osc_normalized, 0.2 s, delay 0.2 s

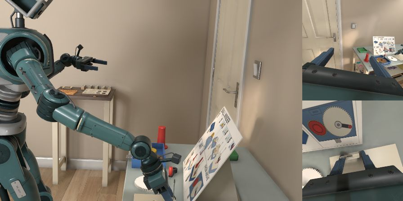R 506 -639 824, 49 -14 -86, -30 -95 -1, 49. L 421 307 1146, 83 -55 -7, -55 -81 -17, 110. Base. Camera 119 -1556 1363, 30 93 -21, 95 -30 5

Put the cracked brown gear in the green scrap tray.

[-0.012, 0.007, 0.015, 0.000, 0.000, 0.000, -0.06, 0.000, 0.000, 0.000, 0.000, 0.000, 0.000, -1.00, 0.000, 0.000, 0.000]
